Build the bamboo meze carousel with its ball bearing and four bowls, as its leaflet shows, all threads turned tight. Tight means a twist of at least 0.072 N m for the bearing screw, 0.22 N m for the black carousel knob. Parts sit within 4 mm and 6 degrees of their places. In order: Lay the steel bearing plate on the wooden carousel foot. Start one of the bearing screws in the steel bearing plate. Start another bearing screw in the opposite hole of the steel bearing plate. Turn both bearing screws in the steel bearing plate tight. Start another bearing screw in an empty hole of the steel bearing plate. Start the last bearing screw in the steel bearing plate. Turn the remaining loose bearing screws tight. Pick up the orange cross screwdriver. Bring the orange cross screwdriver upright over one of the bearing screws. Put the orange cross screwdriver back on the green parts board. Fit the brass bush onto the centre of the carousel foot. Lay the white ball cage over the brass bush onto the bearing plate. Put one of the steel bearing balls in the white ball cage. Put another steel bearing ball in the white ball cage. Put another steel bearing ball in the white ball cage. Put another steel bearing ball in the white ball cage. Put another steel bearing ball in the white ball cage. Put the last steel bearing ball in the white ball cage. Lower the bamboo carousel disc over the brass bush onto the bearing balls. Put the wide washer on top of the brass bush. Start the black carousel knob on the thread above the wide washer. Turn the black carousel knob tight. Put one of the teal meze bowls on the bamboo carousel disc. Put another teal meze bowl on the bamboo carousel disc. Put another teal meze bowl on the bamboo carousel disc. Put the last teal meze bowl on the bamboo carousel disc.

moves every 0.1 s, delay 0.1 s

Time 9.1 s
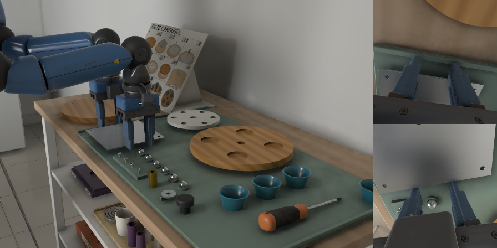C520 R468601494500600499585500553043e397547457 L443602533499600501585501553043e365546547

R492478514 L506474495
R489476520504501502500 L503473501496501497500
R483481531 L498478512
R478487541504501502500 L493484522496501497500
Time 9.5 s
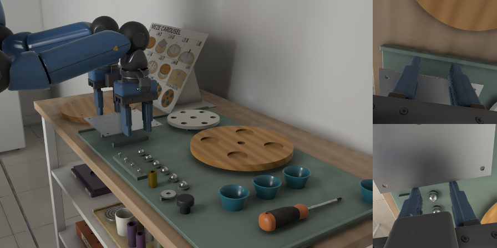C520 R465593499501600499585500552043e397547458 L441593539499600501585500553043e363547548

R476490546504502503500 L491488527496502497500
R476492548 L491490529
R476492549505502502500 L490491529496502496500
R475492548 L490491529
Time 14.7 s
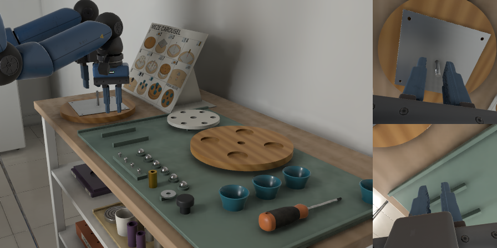C520 R448592526500600501600500507020e397546466 L423586574500600501584499554021e349548551

R523499442499526500500 L519502447499494500500
R523498442499528500500 L519504447499494500500
R524498441499529500500 L520504445499493500500
R524499440499529500500 L520504445499492500500
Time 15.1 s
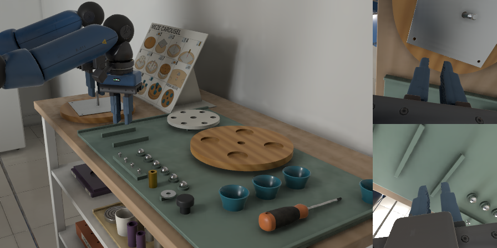C520 R459591500500600501594501465020e394547456 L432588551500600501578500562020e354548550

R524499441499529500500 L520505445499491500500
R523499441499529500500 L520505445499490500500
R523498441499530499500 L520504445499488500500
R523498441499530500500 L520504445500487499500
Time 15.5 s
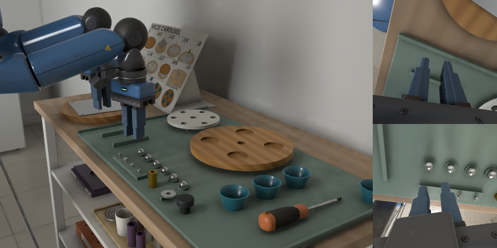C520 R469591474500600501569501428020e394547452 L440590526499600501568500574020e365546546

R524498441499529500500 L520505445500487499500
R524498440499528500500 L520505445499486500500
R524498440499528500500 L520504445499485500500
R522500443499526500500 L520504446499485499500
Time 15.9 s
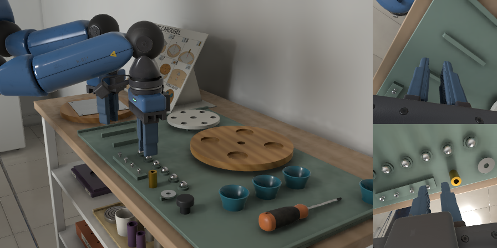C520 R480590448500600501533501405020e401546449 L449592502499600501550500586020e378541535

R517504457499519500500 L519504447499484499500
R511507473499512500500 L518505450499484500500
R505505486 L513509464499488500500
R501501496499502499500 L507512480499493499500
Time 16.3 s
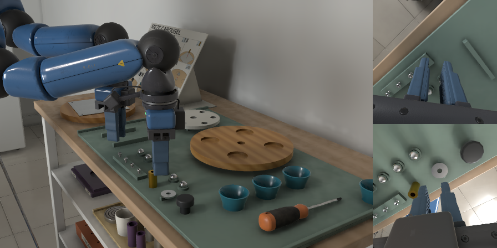C520 R485592435500600501513501401020e407545446 L457595481499600501530500595020e389533524

L502508492
R499499501499500500500
L500500500500500500500
hold
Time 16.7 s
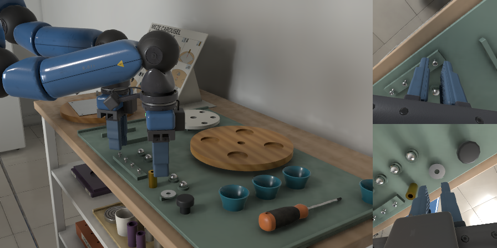C520 R485592435500600500512500401020e407545446 L457597480500600500528500596020e390531522

hold
L501500500
R500500500
L500502500
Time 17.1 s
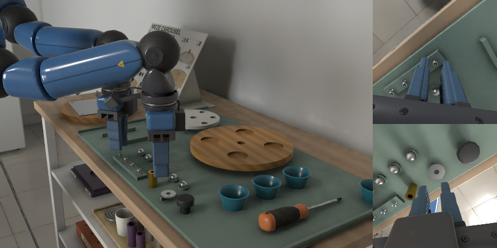C520 R485592435500600500512500401020e407545446 L458597479500600500528500596020e390531522

L501507500
L502510500
L502510500
L500508500
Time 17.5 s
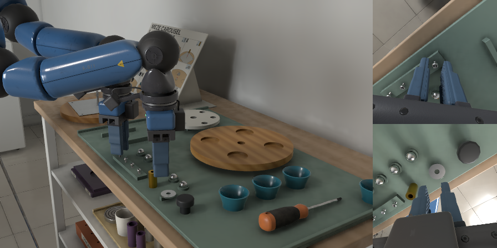C520 R485592435500600500512500401020e407545446 L458601479500600500528500596020e392530521

hold
hold
L499499501500500500480
hold
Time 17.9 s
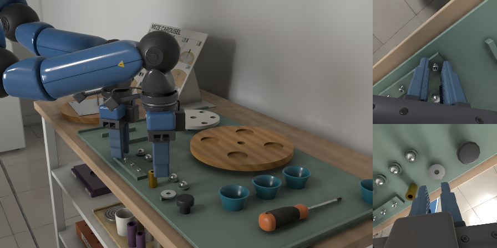C520 R485592435500600500512500401020e407545446 L458602479500600500528500596020e391530521

L500500500
hold
hold
hold
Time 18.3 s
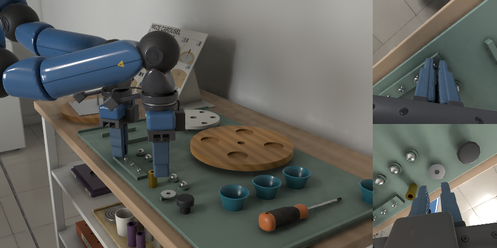C520 R485592435500600500512500401020e407545446 L458602479500600500528500596008e392530521

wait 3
R493500512500497500500 L500488500
R485501525500493500500 L499477503500498500500
R477502537500490500500 L496476517500487500500
R473502544500487500500 L493480534500473500500
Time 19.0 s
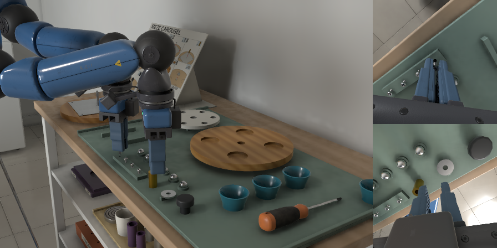C520 R481592442500600500519500402020e400547449 L458596481500600500524500597008e389533524

R471502547500485500500 L490488548500462500500
R473504544501485500500 L488496556500455500500
R481509532501489500500 L488500559500453500500
R490513518501494500500 L489500558501452501500
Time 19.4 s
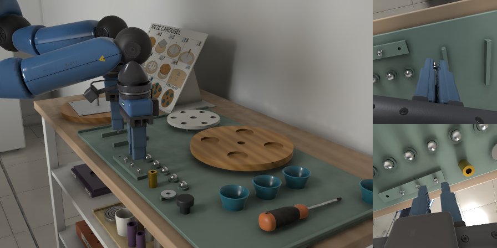C520 R469594462500600500540500408020e390548450 L453591503501600499465501594008e379541537

R496509507 L489500556501451501500
R499503501500499501500 L489500555501451500500
L488499555500452500500
L488499555500452500500
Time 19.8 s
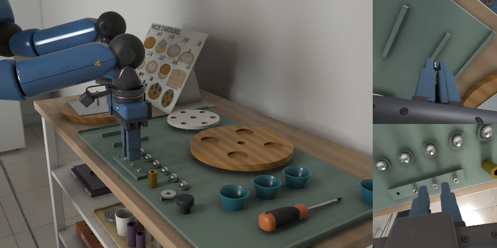C520 R467597465500600500544500410020e389548450 L448591527500600500410500544008e370545546

L489500554501452500500
L489500553501452500500
L489499552501452500500
L490499552501452501500
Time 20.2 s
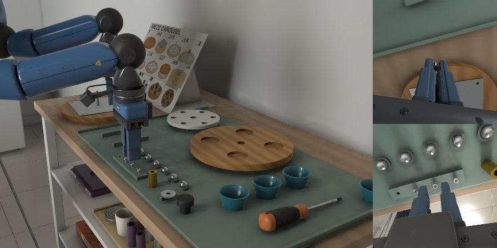C520 R467597465500600500544500410020e389548450 L443591552500600500404500471008e363546551

L490499551500452501500
L490499551500452500500
L490499552501452500500
L490499553501452500500
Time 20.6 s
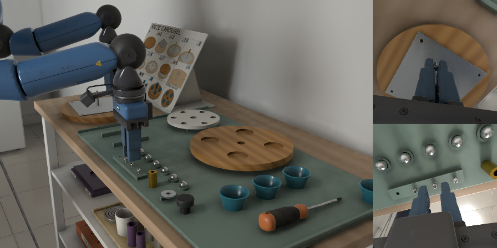C520 R467597465500600500544500410020e389548450 L438590574500600499449499414008e362547555

L490499552501453500500
L490501549501455501500
L493506537501466501500
L496511523501480500500
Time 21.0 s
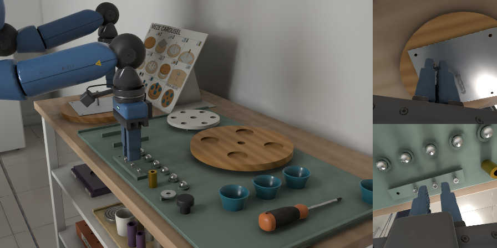C520 R467597465500600500544500410020e389548450 L433590596500600499517499401008e364546560

L498508510501491500500
hold
hold
R500505500 L501507500
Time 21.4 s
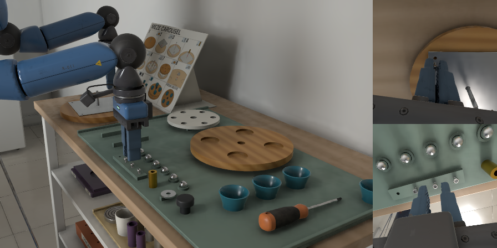C520 R467597465500600500544500410020e389548450 L433593600500600500529500404008e364546561

R500510500 L501513501
R500511500 L500512501
R500509500500500500480 L500509500
R500505500 L500507500
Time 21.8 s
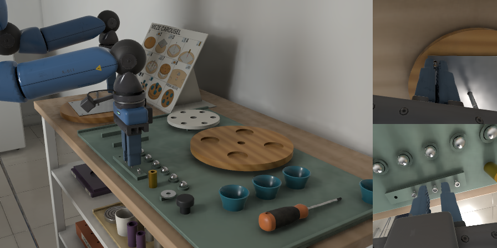C520 R467601465500600500544500410020e389548450 L433598601500600500529500404008e364546561

L500505500
L499505500
hold
hold
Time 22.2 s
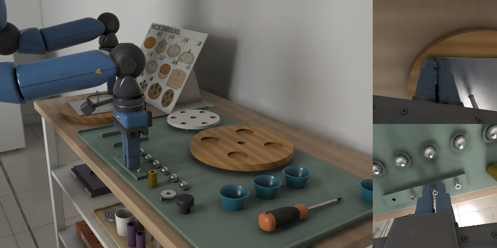C520 R467602464500600500544500410008e389548450 L433598601500600501529501404008e364546561

hold
hold
R500489501
R499478503500498500500
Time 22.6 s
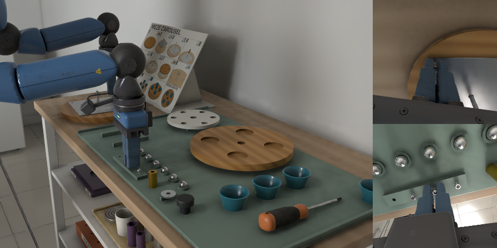C520 R467601464500600500544500410008e389548450 L433598601500600500529500404008e364546561

R494476513500485500500
R488480525500470500500
R483489534500460500500
R481496538500455500500
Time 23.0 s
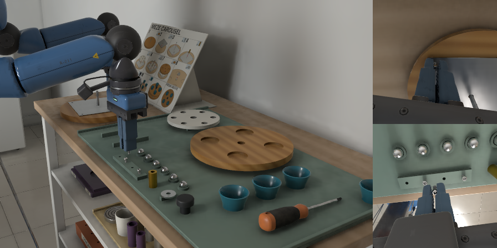C520 R463592472501600500570500428008e387548451 L433598601500600501529500404008e364546561

R480499539500453501500
R480500539500453501500
R480499539501453500500
R481499539501453500500
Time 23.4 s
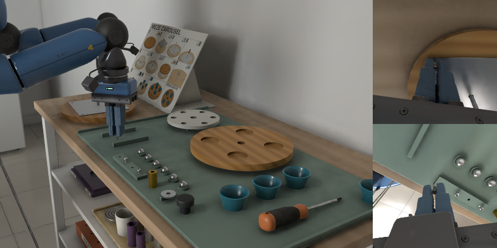C520 R452591491501600500600499502008e385548451 L433598601500600500529500404008e364546561

R481499539500453501500
R480499539500452501500
R480500539501452500500
R480500540501453500500
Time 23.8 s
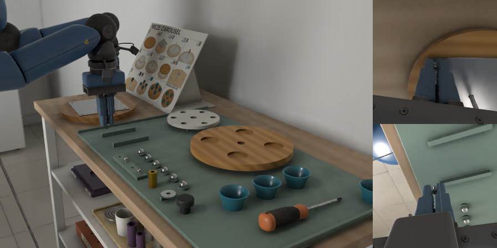C520 R444591506500600499578500562008e387548453 L433598601500600500529500404008e364546561

R480499541500453501500
R480499541500453501500
R479499542501453500500
R479499542501453500500
